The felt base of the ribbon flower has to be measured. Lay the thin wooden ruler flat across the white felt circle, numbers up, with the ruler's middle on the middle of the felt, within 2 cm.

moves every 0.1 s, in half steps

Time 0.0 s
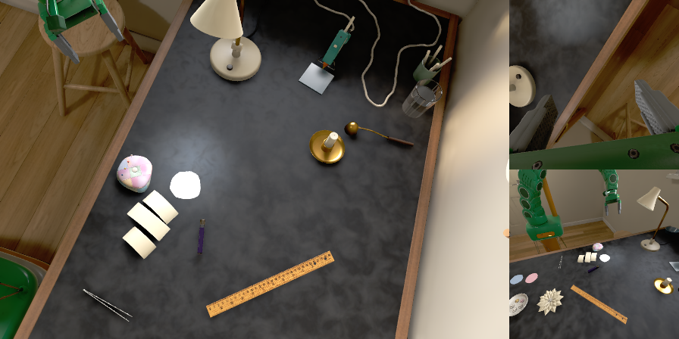C567 R439707397536592485414527457094e376607366

hold
R506498494500498500500
R515500482499496499495
R532502462497492500500
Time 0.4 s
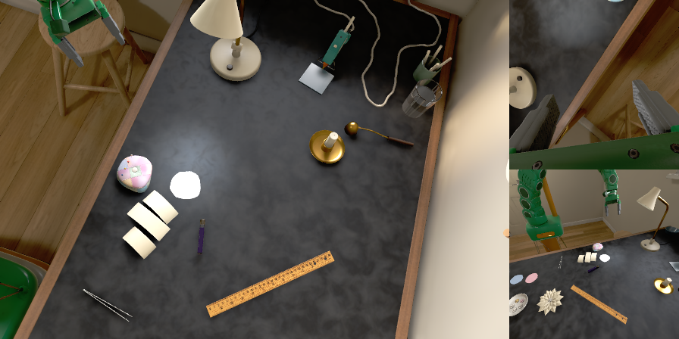C567 R442708394536592485415527455089e377607365

R549504439494486500496
R560506425493482499500
R566508419490478499496
R567510418489474497500
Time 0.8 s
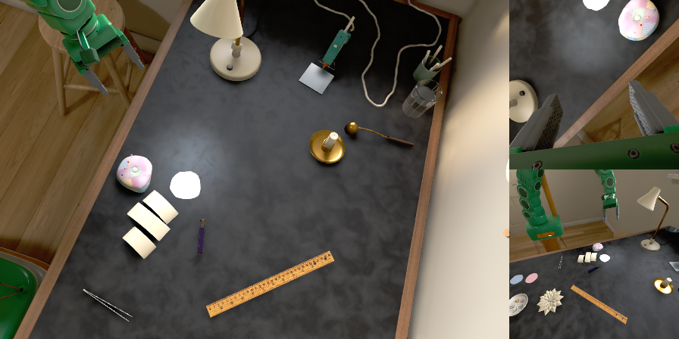C567 R455709377539591486423524441081e385606356

R569510419487472496496
R567512418487472496500
R569514419489470494496
R569514419487466493500
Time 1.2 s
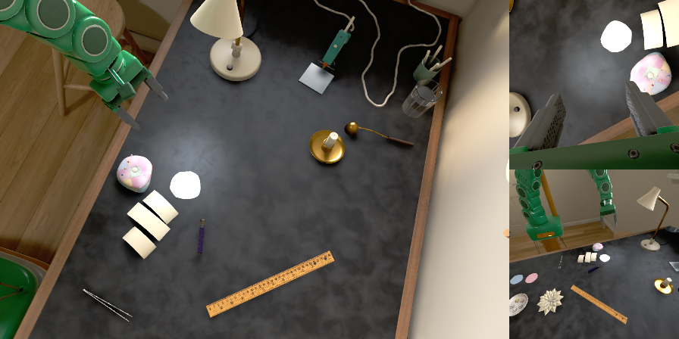C567 R471712360545589488439520423073e396606346

R570514420487466493496
R569516419486466492500
R569516419487464490496
R569516419489464489500
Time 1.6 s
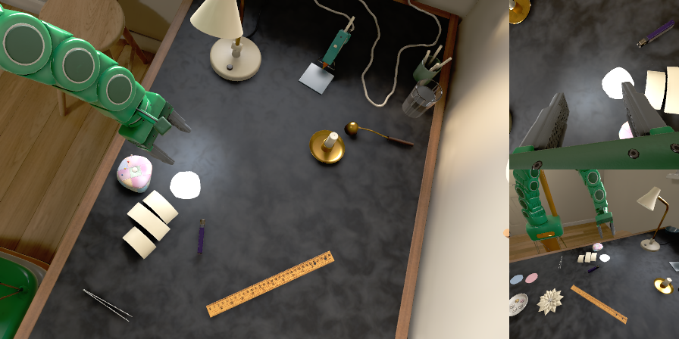C567 R486715342552585492462515409065e406608333

R569518422489464489495
R567520423490462487500
R569522422490462487496
R567524420493464487500
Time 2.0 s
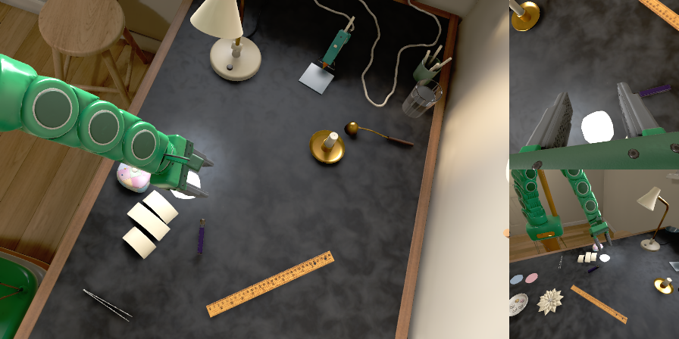C567 R501719326560580501490509401056e417613319

R567524423493466487496
R567526423494466486500
R566526425497468486496
R566528425497470486500
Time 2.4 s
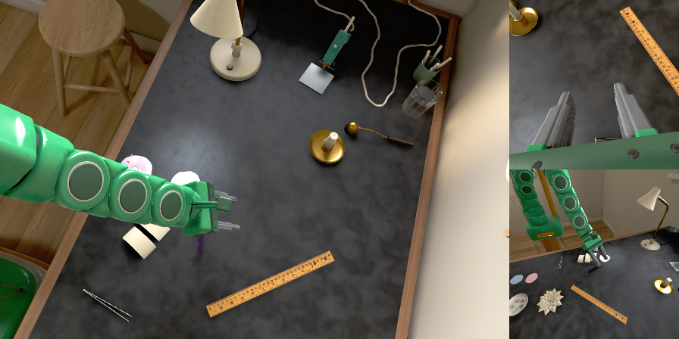C567 R516725309565575514515505401048e429620303

R565530426497470486500
R562538426497472489500e560552405
R562540426499476490500
R560542428501480490500
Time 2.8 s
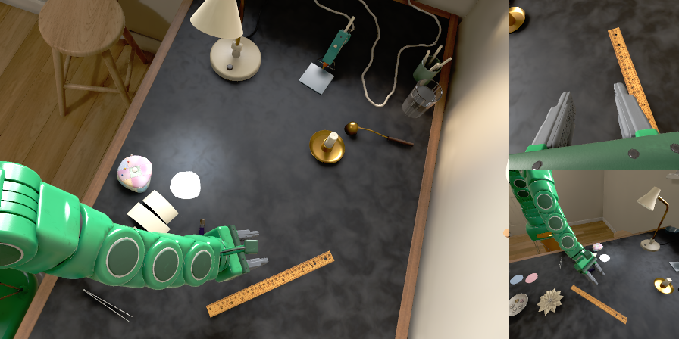C567 R530733293567570525534501406048e441631283

R558552430500482492500
R549554439500488494500
R537556455501496496500
R522548472
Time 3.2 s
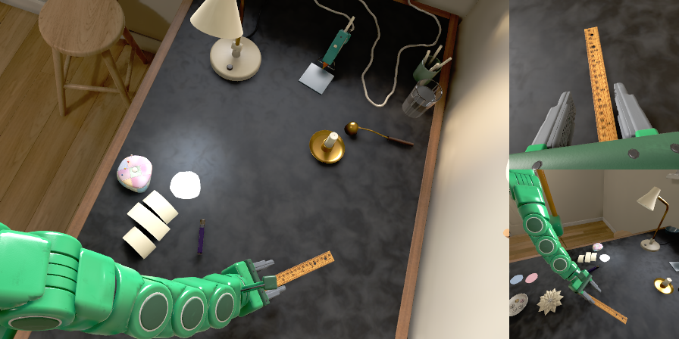C567 R539745282567568529540500408048e451645267

R513534487
R506518497
R501506499
hold
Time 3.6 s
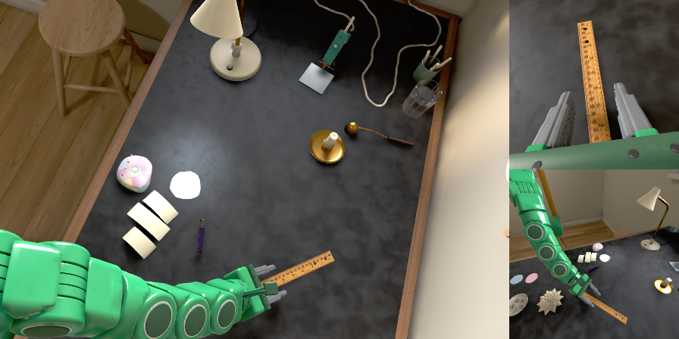C567 R540749281567568529540500408048e453650265

hold
hold
R500502500
R501506501
R501510501
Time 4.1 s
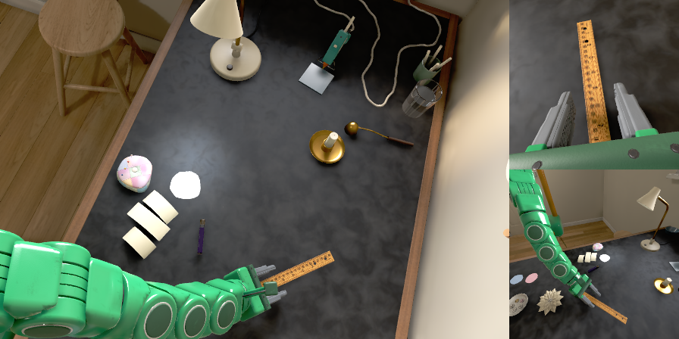C567 R540750281567568529540500408048e453650265

R500510500
R500510500
R500510500
R499512501
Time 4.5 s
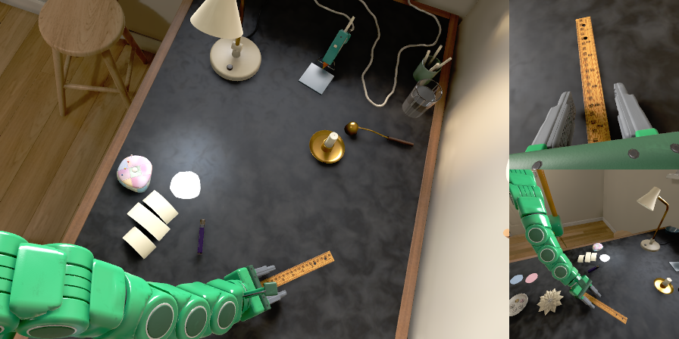C567 R540752281568568529540500408048e454652265

R499512501
R499510501
R500500500
hold
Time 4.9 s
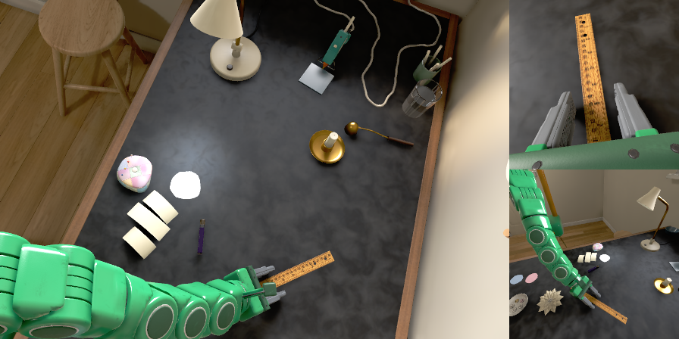C567 R540753281568568529540500408048e454653264

hold
hold
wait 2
R499500501500500500460
R499500501500498500460
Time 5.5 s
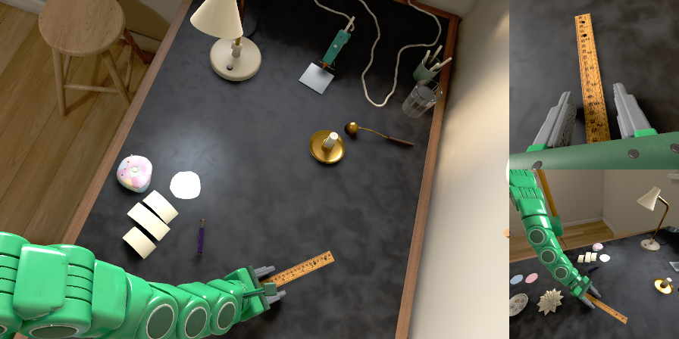C567 R540753281568568529540500408040e454653265

R500500500500500500460
R500500500500500500500
hold
hold
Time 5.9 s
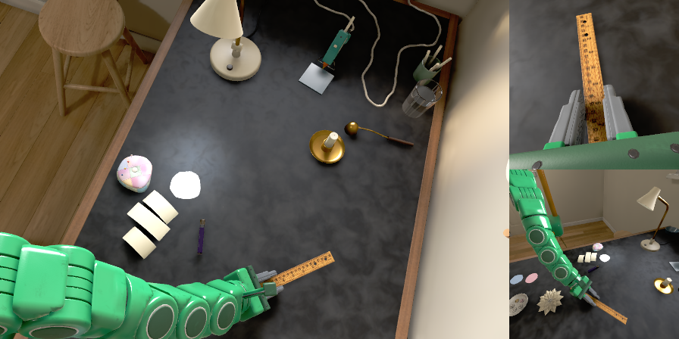C567 R540753281567568530541500409025e454653264

R500486500
R499470501
R496454504
R496446507
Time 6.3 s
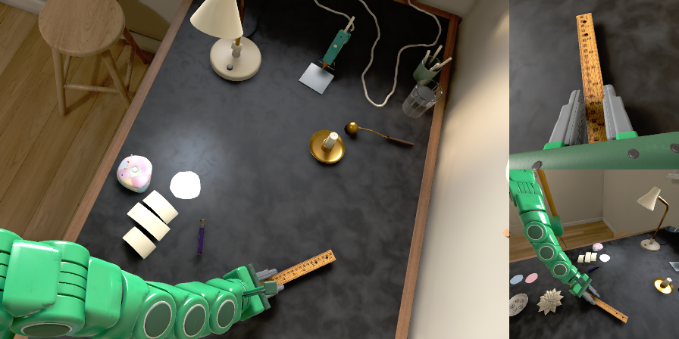C567 R540748281567568530540500409025e452649265

R496454507
R496472504
R499488501
R500496500
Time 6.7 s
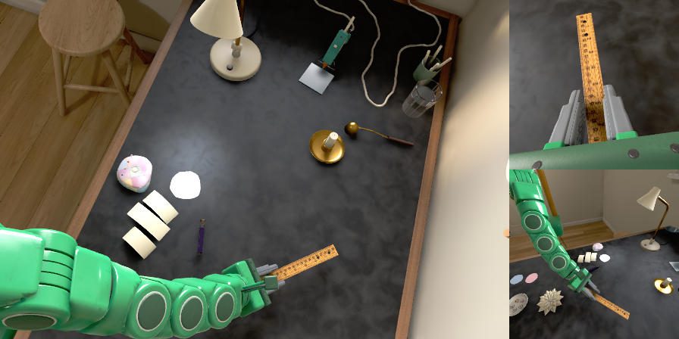C567 R539741282567568530540500409025e450643267

hold
hold
R494486506500504500500
R487472516500510500500
R475456531500518500500
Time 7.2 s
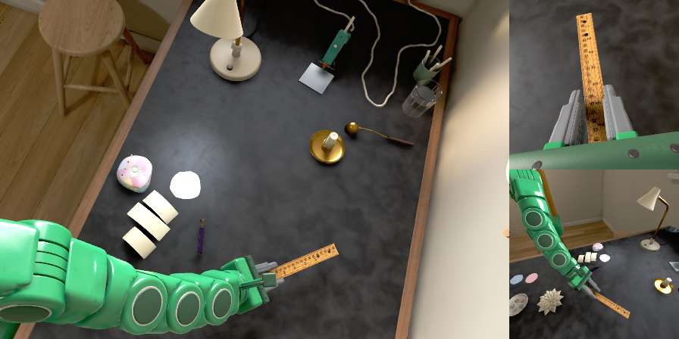C567 R538738284569567528537500407025e448640270

R462442544500528500500
R452442554500540503500
R447446560499546504500
R438460563497550503500
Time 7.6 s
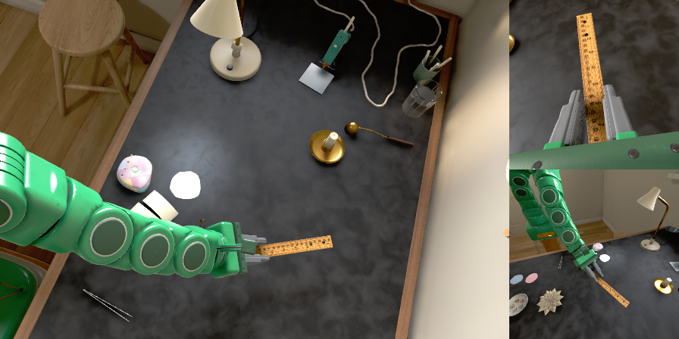C567 R528726295573567510512501401025e434630297

R438464563499554501500
R438476565499556501500
R437482567499556501500
R433490571499554501500
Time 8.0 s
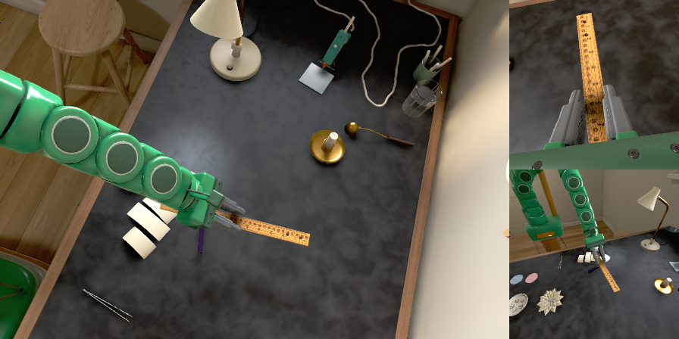C567 R515719308571568480472501404025e416630327

R428502573499554501500
R425514573499552501500e464526579
R428526570499546501500e483522565
R437540567499538501500e497530554
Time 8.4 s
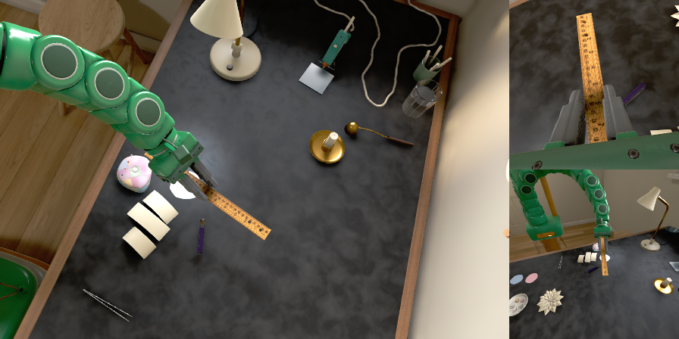C567 R499722324559567456439501420025e406635345

R442560558500532503500e507540547
R455576548501518501500e509552537
R468588536e509558528
R480584520e514554520
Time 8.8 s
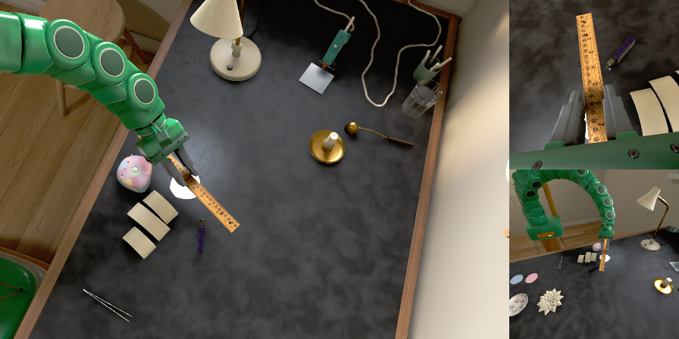C567 R489737335552568448429500430025e408646353

R490572510
R494552503
R499530501500500500500
R500512500
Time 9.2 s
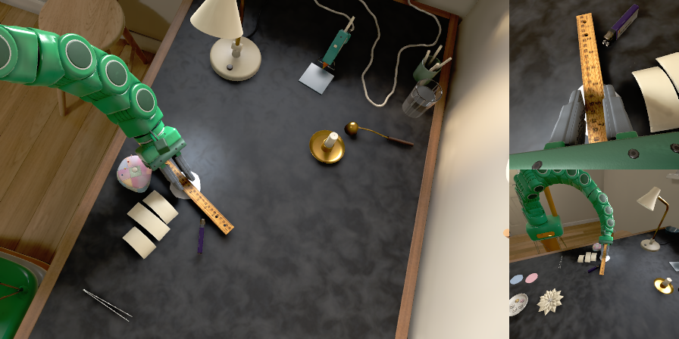C567 R488749336551568447428500430025e410654354

R500504500
hold
hold
hold
R500504503
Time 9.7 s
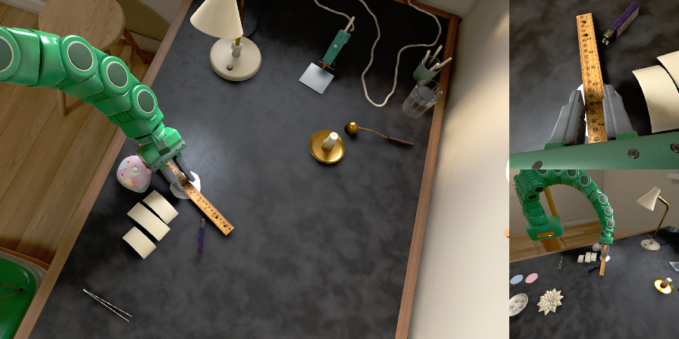C567 R488750336551568447428500430025e410654354

R501508504e509502506
R501510504e510502507
R500510506e509504506
R500508506
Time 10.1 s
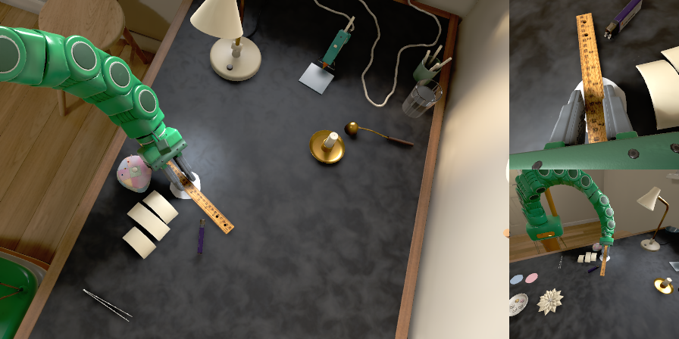C567 R488752337551568447429500430025e412655355

R501506504
R500500500
hold
R501500501
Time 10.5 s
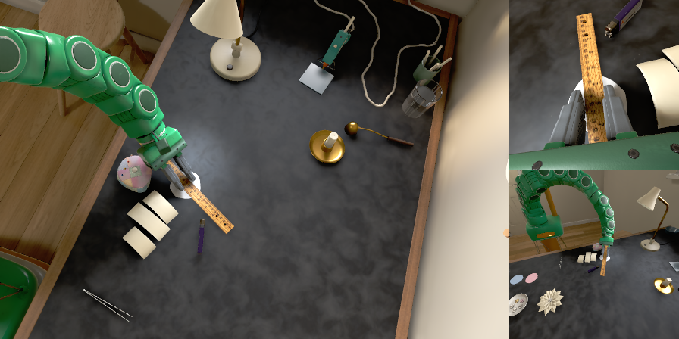C567 R488752337551568447428500430025e412656355

hold
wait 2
R501498501
hold
hold
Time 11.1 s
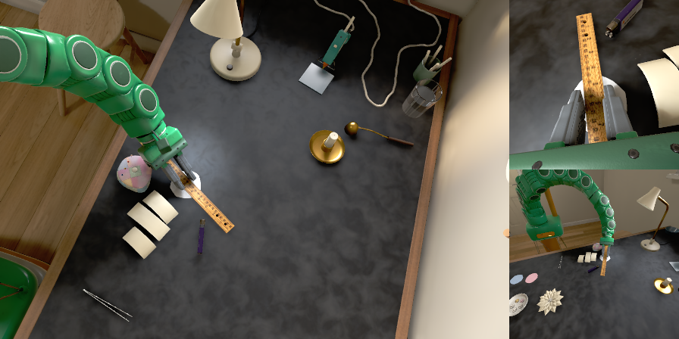C567 R488752338551568447428500430025e412656355

hold
R500498500500500500510
R500498500500500500509
hold
hold
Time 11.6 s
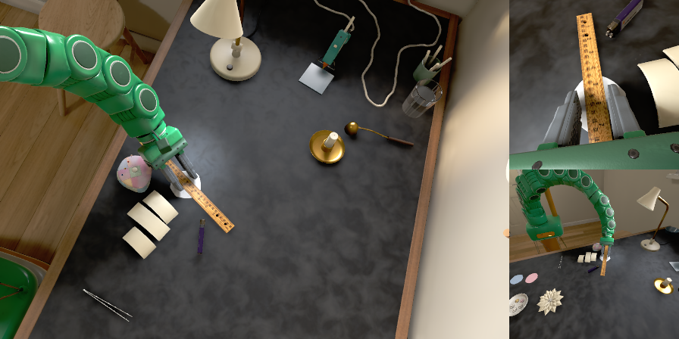C567 R488752338551568447428500430034e412656355

R500494500
R500482500
R499460501500500500520
R493438504
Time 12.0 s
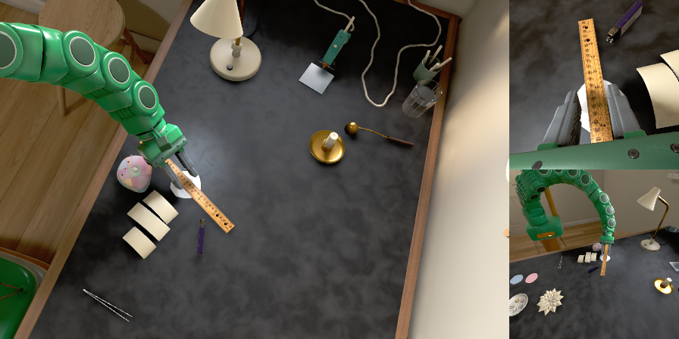C567 R488748338552568448429500430041e411652355

R487424510500500500534
R485418516
R482424518499502501522
R480436520
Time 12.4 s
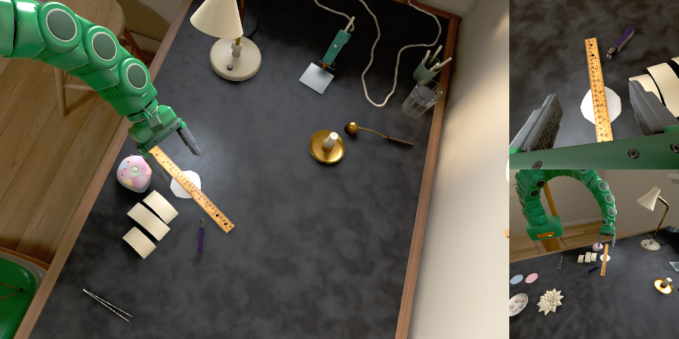C567 R485731341551568448428500430089e404639357

R485450518499500499505
R489468514
R493484507
hold
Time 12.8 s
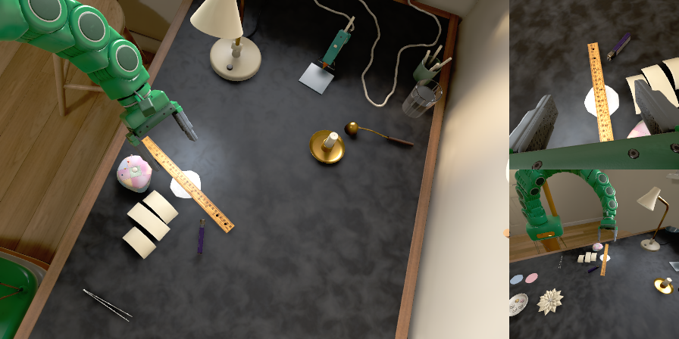C567 R483723344552568448429500430094e400633359

hold
hold
hold
hold
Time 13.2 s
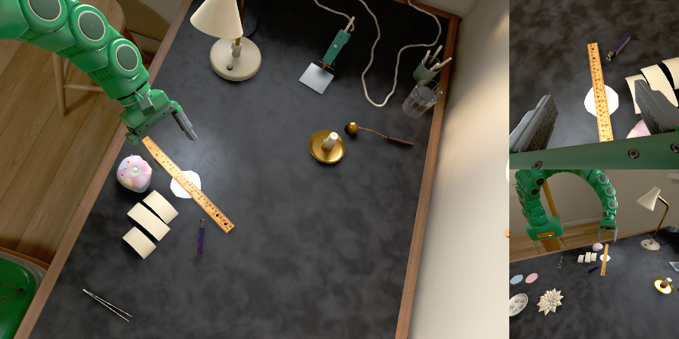C567 R482723344552568447428500430094e400634359

hold
hold
hold
hold
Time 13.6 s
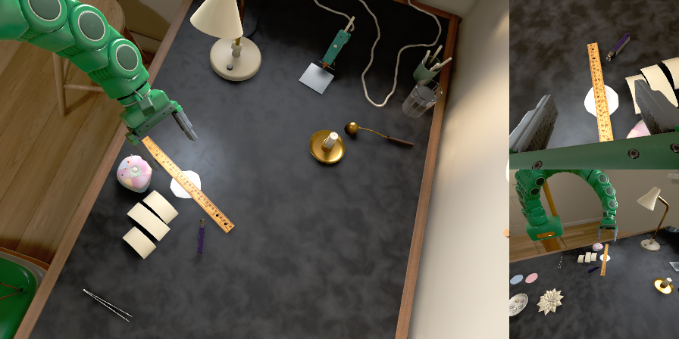C567 R482723344552568447428500430094e400634359

done
